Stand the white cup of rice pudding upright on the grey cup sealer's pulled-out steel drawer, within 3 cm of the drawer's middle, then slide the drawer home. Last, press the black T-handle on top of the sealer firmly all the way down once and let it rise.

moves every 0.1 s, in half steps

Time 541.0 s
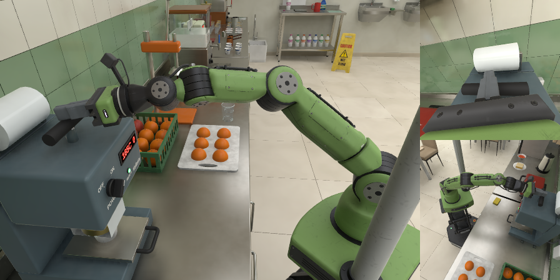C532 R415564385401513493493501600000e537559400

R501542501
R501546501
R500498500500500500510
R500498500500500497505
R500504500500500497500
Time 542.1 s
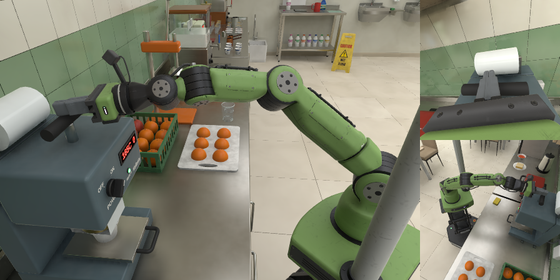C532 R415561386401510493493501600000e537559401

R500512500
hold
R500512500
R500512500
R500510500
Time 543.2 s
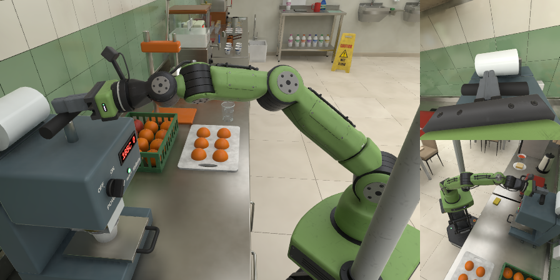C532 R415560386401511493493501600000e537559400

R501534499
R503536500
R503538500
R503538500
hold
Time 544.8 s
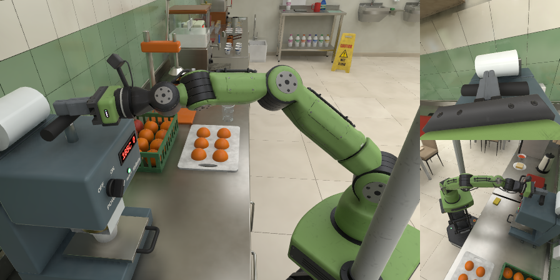C532 R416561386400504494494501600000e537559403

R500522500
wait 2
R500526500
R500534500
R500538500
R500536500
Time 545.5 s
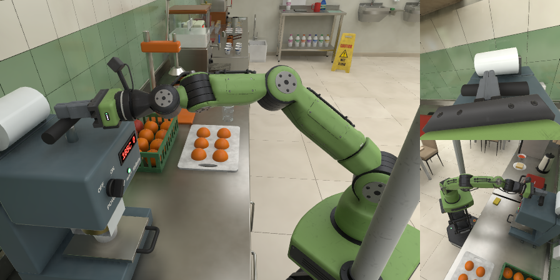C532 R416563386400504494494501600000e537560403

R500532500
hold
hold
R500544500
R503558500
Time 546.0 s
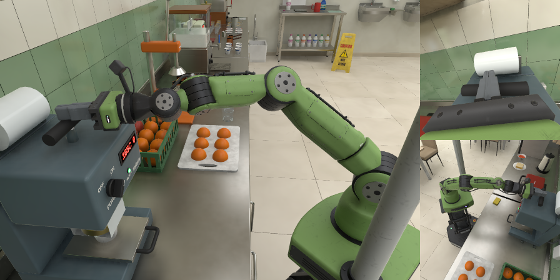C532 R416564386400501494494501600000e537560404

R503562500
R500498500500500497500
R500500500500500500500
R500502500500500500500
hold
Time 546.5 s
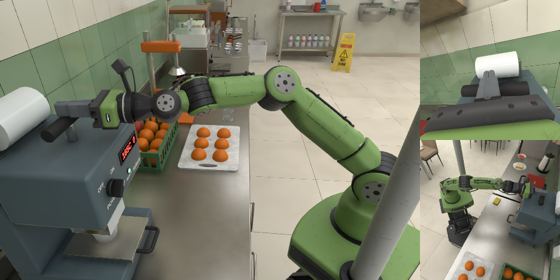C532 R416561386400497494494502600000e537560405

hold
hold
R500526500
R500532500
R500536500
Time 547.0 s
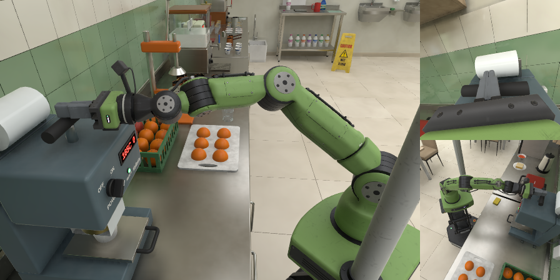C532 R416563386400497494494502600000e537561405

R500538500
R500540500
R500540500
R500540500
hold
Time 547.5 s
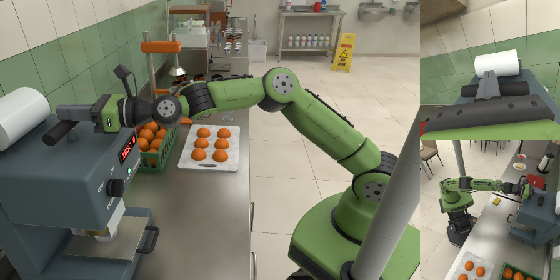C532 R416564386400495494494502600000e537562406

hold
R500544500
R500550500e499512501
R500556500e499516501
R500500500500500500500e500500500
hold
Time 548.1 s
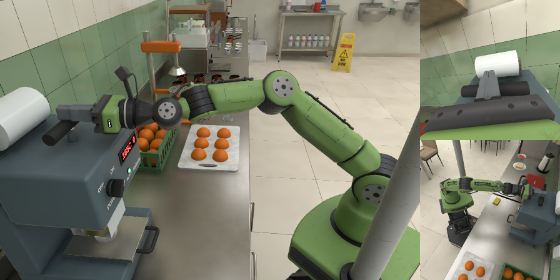C532 R416563386400492494494502600000e537563405

hold
hold
hold
hold
R497524500501500487500
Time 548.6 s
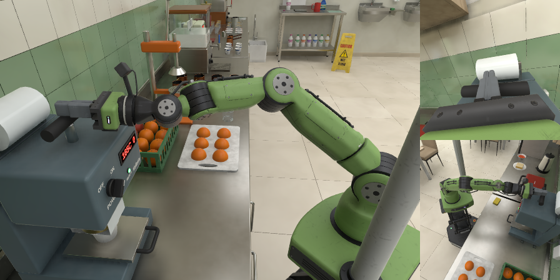C532 R416561386400492495494502600000e537562405

R497530500501500482500
R497538500501500476500
R497542500502500472500
R497540500502500474500
R500534500502500483500
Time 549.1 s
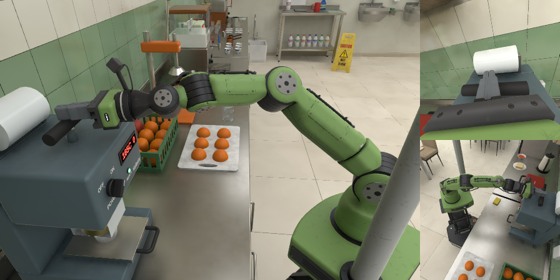C532 R416564386400507495495502600000e537560403

R500536500
R500540500
R500542500
R500544500
hold
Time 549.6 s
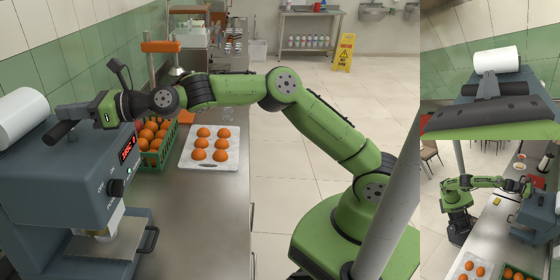C532 R416564386400506495495502600000e537560403

hold
R500546500
R500548500
hold
hold
R500550500
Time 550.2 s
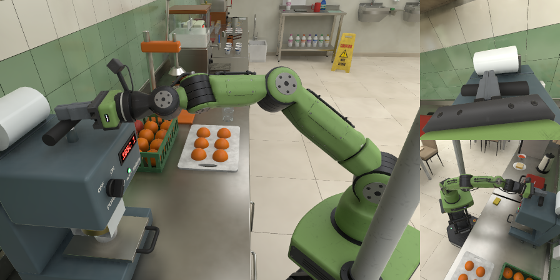C532 R416564386400505495495502600000e537560403

R500552500
R500500500500500500500
hold
hold
hold
hold
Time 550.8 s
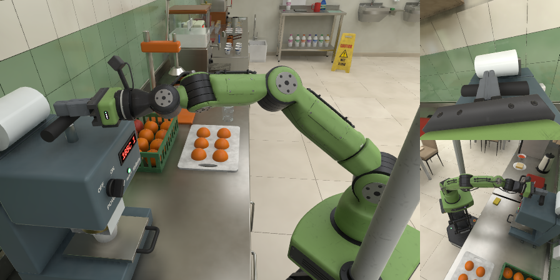C532 R416562386400502495495502600000e537560403

R497502500503498489500
R497482500502498483500
R499464501504498479500
R507458504505498477525
R544468509504498476500
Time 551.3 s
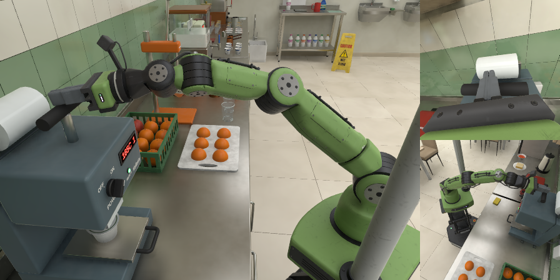C532 R415555386401515493493500600000e536559396

R587480513502500477540
R615488521502500477540
R621494521502500474540
R616500517502500472540
R609502513501500473540
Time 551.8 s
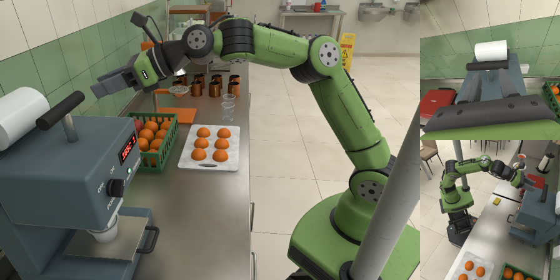C532 R441552390407536494493500600040e558542402

R588502512501500479540
R565500510501500484540
R534500505
R513500501501498496500
hold
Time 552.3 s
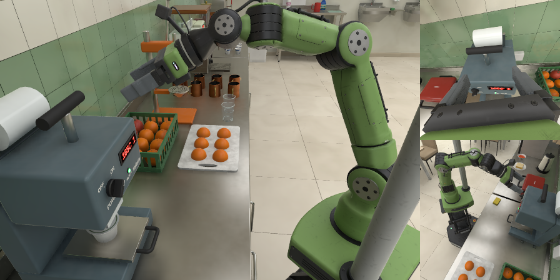C532 R455553392412547494493500600094e569536402

hold
R506496500
hold
R507496498
R508496500
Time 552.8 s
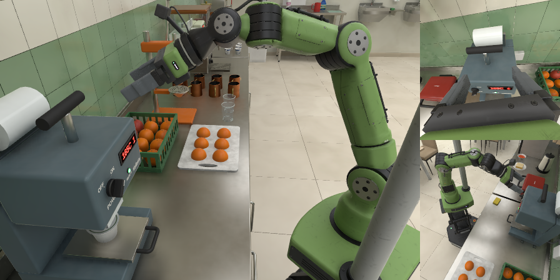C532 R455553392412547494493500600094e569536402

hold
hold
hold
hold
hold
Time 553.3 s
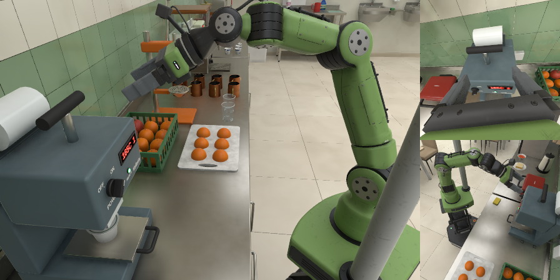C532 R455552392412547494493500600094e570536402

hold
hold
hold
hold
hold
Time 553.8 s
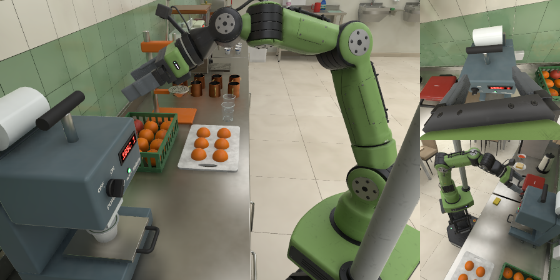C532 R455552392412547494493500600094e570536402

done
